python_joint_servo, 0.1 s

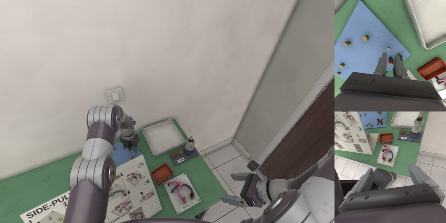R joints 53 8 31 136 64 43 14, 266 -233 256, 36 55 -75, 79 -61 -7, 94. L joints 2 74 -10 83 1 33 159, 542 206 78, -2 -1 -100, -30 -95 2, 22. Torso joints 809. Base. Camera 25 1 888, 72 1 -70, 1 -100 0
right.servo_j([0.930, 0.142, 0.533, 2.374, 1.123, 0.754, 0.238])
right.gripper.move(0.094)
left.servo_j([0.043, 1.296, -0.177, 1.457, 0.025, 0.582, 2.774])
left.gripper.move(0.022)
torso.move(0.809)
base.move(0.000, 0.000, 0.000)

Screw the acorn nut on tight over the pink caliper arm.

left.servo_j([0.047, 1.350, -0.170, 1.397, 0.005, 0.582, 2.782])
